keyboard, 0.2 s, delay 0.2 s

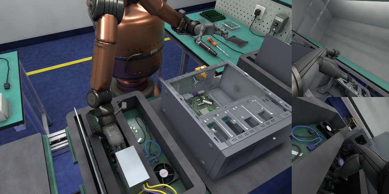R -91 685 401, 7 98 -16, 45 -17 -88, 66, tips 13 0 104, 18 78 105, 3 79 105, -11 79 102. L 257 391 725, -5 1 -100, -95 31 5, 81, tips 13 10 103, 18 -89 104, 3 -89 105, -11 -90 102. Camera 734, 0 71 71, 100 -1 0

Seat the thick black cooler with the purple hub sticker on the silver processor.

R> r1 s1 x16 thumb 0 1 -1 index 0 -1 -1 ring 0 -1 0 L> d36 r2 w12
